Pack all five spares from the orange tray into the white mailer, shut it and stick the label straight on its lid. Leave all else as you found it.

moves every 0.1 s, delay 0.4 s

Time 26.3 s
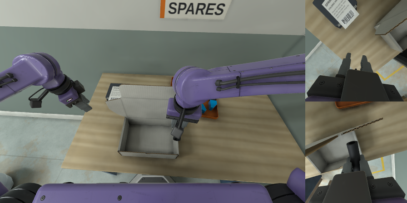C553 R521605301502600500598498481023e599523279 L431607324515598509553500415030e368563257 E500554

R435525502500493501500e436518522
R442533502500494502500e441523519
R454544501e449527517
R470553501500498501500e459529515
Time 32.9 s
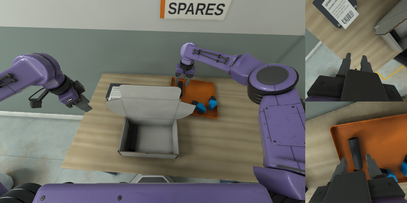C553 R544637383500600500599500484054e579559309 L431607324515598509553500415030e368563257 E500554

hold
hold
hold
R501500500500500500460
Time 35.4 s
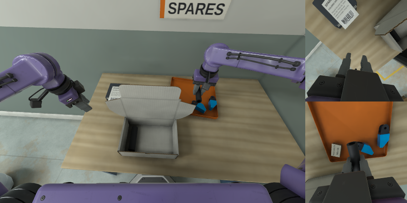C553 R558617346500600502599501486023e613542281 L431607324515598509553500415030e368563257 E500554

R489467440499498499500e511494469
R481474442e505492477
R471484447499498500500e497487489
R459504461499498500500e483478509
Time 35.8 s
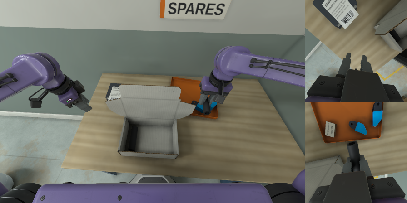C553 R557607327499600501599501488023e619540271 L431607324515598509553500415030e368563257 E500554

R450521477499498500500e469473529
R446536492499498500500e458475545
R446542501e451483551
R447546505499498501500e447491553
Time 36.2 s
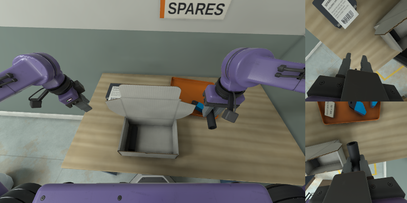C553 R550597307500600501599500490023e621537262 L431607324515598509553500415030e368563257 E500554

R450548506500498502500e446500551
R459554505e451509547
R469559503e458517541
R482559501e468522534
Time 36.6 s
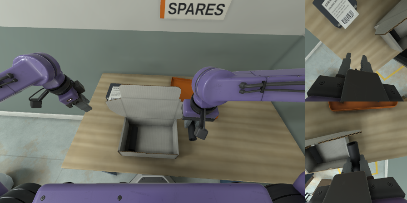C553 R533607302502600500600498492023e609528275 L431607324515598509553500415030e368563257 E500554

R492555500e476523527
R498545500e484521520
R500535499e488517514
R500526500e491514510
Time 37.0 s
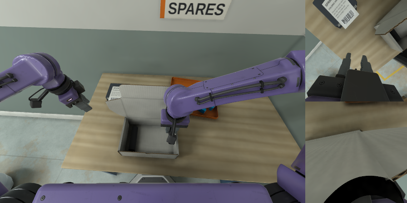C553 R519625304501600500600499493023e591530292 L431607324515598509553500415030e368563257 E500554

R499520500e493511508
R500512500
hold
hold
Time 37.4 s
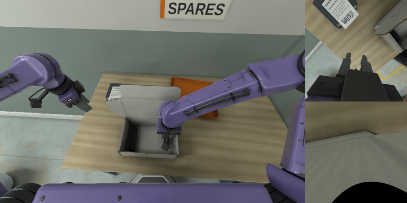C553 R516642304500600500600500494023e584537300 L431607324515598509553500415030e368563257 E500554

R500500499
hold
R500500500500500500513
hold
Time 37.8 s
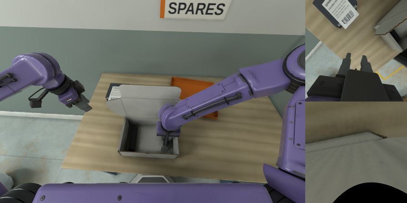C553 R516647304500600500600500494023e582540302 L431607324515598509553500415030e368563257 E500554

hold
hold
R500499500
R500491500
R500480500
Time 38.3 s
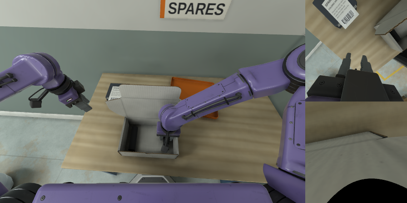C553 R516647304500600500600500494036e582540302 L431607324515598509553500415030e368563257 E500554

R500464500e512481485
R501452499e517479480
R507444500500499499500e525478474
R516442500500497499500e533481469
R531450500499491500500
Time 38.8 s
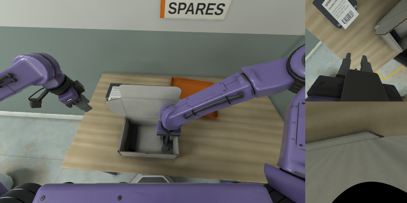C554 R516643304500600500600500493036e584536299 L431607324515598509553500415030e368563257 E500554

R545460501499485500500
R556470501499481500500e561516457
R561476503500479499500e560526455
R560482509500478499500e553533457
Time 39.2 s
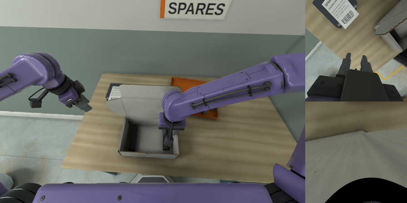C553 R519626304500600501600500495036e591530292 L431607324515598509553500415030e368563257 E500554

R555488517500478499500e541535465
R547497530499477499500e525530480
R538506542499477498500e512522497
R528515553500478498500
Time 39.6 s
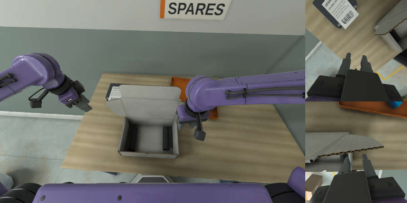C553 R538613305499600501598501518036e616538273 L431607324515598509553500415030e368563257 E500554

R519521558500478498500
R515525560500479499500
R514526558500480499500
R517526553501482500500e488514526
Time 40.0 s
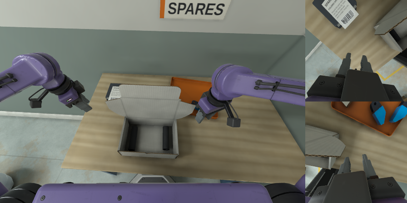C553 R554612316499600500590501544036e623546270 L431607324515598509553500415030e368563257 E500554

R520525546501484500500e491516521
R518521535501488500500e495515514
R515516525501491499500
R509509514
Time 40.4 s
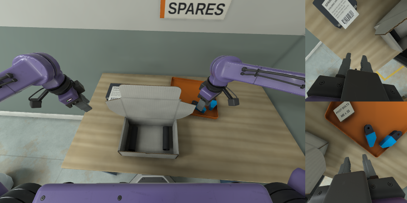C553 R559619333500600499578501563036e619548277 L431607324515598509553500415030e368563257 E500554

hold
hold
hold
R500508500500499501522
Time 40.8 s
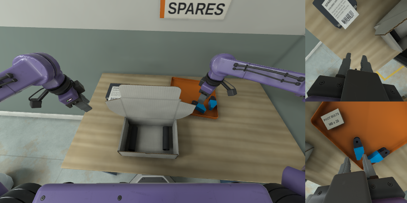C553 R565627347500600499566500575036e616553284 L431607324515598509553500415030e368563257 E500554

R499517501
R499528501500498501500
R499533501
R500535500
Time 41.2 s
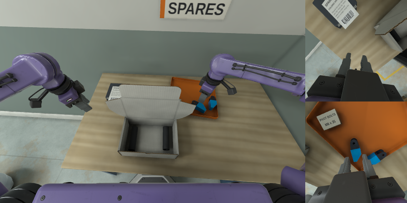C553 R566627348501600500565500576036e616553284 L431607324515598509553500415030e368563257 E500554

R500533500501499500500e498513506
R500528500e499514505
R500522500
R500513500
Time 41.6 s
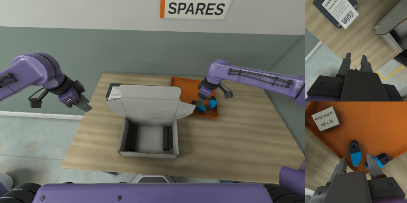C553 R566635349500600500564500577058e616556286 L431607324515598509553500415030e368563257 E500554

R500506500
hold
hold
R500500500500500500460
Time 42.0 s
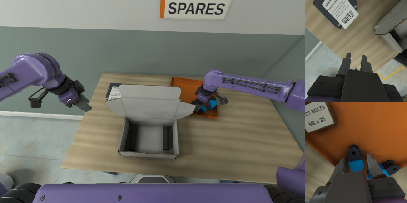C553 R565646349500600500563500578058e615560288 L431607324515598509553500415030e368563257 E500554

R500500500500500500460
R500500500500500500460
R500500500500500500490
R500498500500500500490
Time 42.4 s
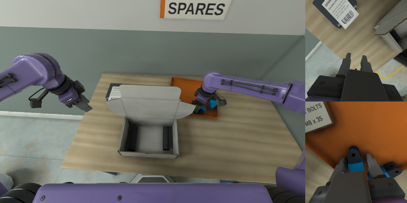C553 R566647349500600501563500578053e615561288 L431607324515598509553500415030e368563257 E500554

R500490500500500500490
R500479500
R500463500
R499451497
R497444488499503500500e507481485
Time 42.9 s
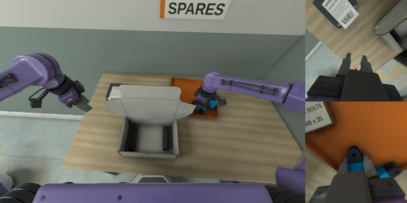C553 R566647349500600501563500578039e615561288 L431607324515598509553500415030e368563257 E500554

R493446474499506500500
R490457458499509500500
R487469445499511500500
R486473439499514500500
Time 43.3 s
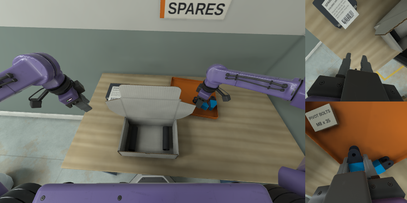C553 R565636349500600501563499578039e616556286 L431607324515598509553500415030e368563257 E500554

R486470439499515500500e515494469
R487465442499516500500e513495470
R486463444499516500500e509493473
R479464447499516500500e503486480
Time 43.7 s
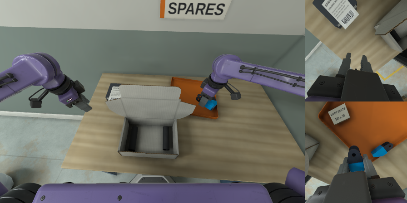C553 R562619334499600501571500570039e622549274 L431607324515598509553500415030e368563257 E500554

R470469450499517500500e493477491
R457482462498518500500e480465509
R446496475498520500500e466457525
R439510489499519500500e452457539
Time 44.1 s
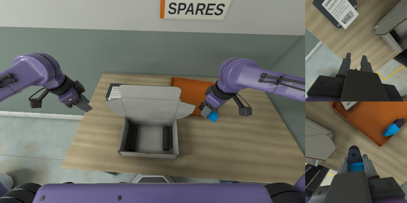C553 R557609316499600501582500557039e625548266 L431607324515598509553500415030e368563257 E500554

R435519498499517501500e443463545
R434524503500515501500e437472546
R434525505500515502500e433479543
R435526505500515502500e431486539
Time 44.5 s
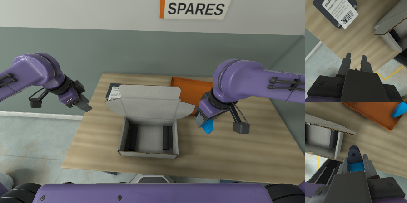C553 R542602302501600500594499535039e615533271 L431607324515598509553500415030e368563257 E500554

R435526506500515502500e430492534
R435527506500516501500e429499530
R438530506501516501500e431505525
R448539504501512501500
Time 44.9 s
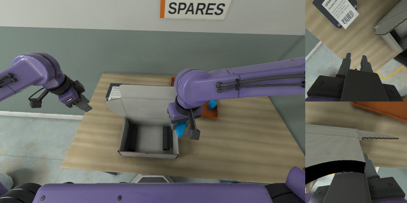C553 R519609303501600500599499517039e592524286 L431607324515599509553500415030e368563257 E500554

R461549503500507502500
R478554501500503502500e462524519
R490553501e473525516
R497544500e482521512
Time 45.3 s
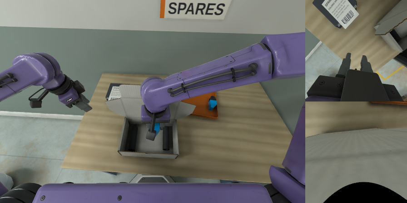C553 R498619305501600500600499498039e568525295 L431607324515598509553500415030e368563257 E500554

R499535500e486517509
R500526499e491513507
R500520499
R500512500
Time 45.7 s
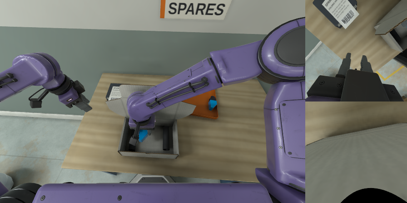C553 R490637305500600500600500494039e556533301 L431607324515598509553500415030e368563257 E500554

hold
hold
hold
R500500499500500500510
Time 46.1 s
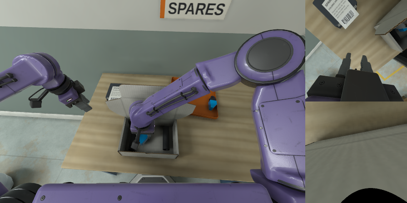C553 R490646305500600500600500494039e554536303 L431607324515598509553500415030e368563257 E500554

R500500500500500500506
R500498500
R500490500
R500479500
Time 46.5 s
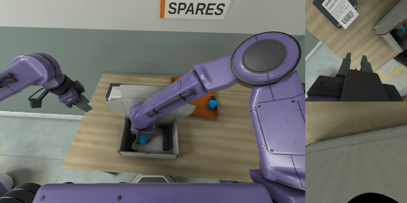C553 R490647305500600500600500494039e553537303 L431607324515598509553500415030e368563257 E500554

R500464500e514483491
R502451500e521478488
R509442498e529474483
R519441497e537473480
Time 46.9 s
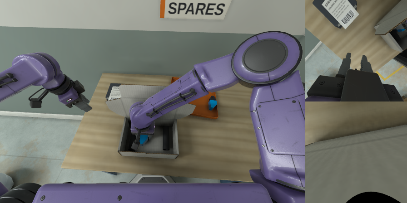C553 R490645305499600500600501494045e554535302 L431607324515598509553500415030e368563257 E500554

R535450496500501499500e548477477
R550461495500502499500e557483475
R561471494499503499500e564489472
R565476493e568495468
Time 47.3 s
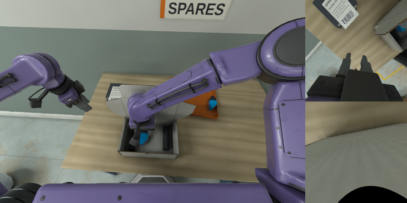C553 R491631305499600500600501494045e560529299 L431607324515598509553500415030e368563257 E500554

R566478492499502499500e568501463
R566479493500502499500e567508458
R567481496500502499500e565516454
R567484500500503499500e562524454
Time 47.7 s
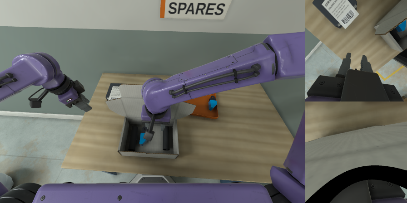C553 R508614304499600500600501492045e585521287 L431607324515598509553500415030e368563257 E500554

R565491510e554532460
R562498521499503499500e543535469
R556507534e529533483
R550514543499502498500e518527495
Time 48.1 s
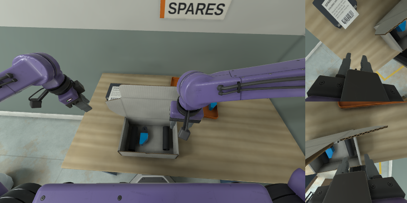C553 R531607302499600501599501489045e609526271 L431607324515598509553500415030e368563257 E500554

R544520549500502498500
R541523552500503498500
R539524554
R540524554500503499500
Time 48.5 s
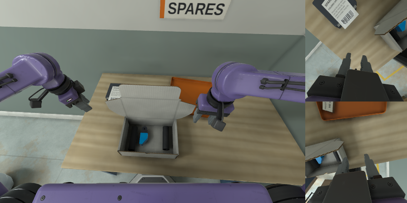C553 R550606308499600500599501487045e620536264 L431607324515598509553500415030e368563257 E500554

R540523554e495511521
R540522553501502499500e494512522
R539519550501502499500e493511522
R536516545
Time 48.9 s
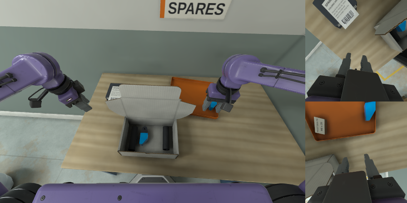C553 R564613325500600499599500484045e622542267 L431606324515598509553500415030e368563257 E500554

R529511536
R521507525501501499500
R512504514
R506502506
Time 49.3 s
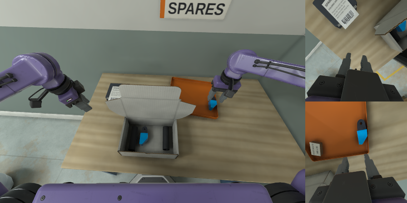C553 R578620344500600499598500482045e620545274 L431607324515598509553500415030e368563257 E500554

hold
hold
hold
R501508500500500500515
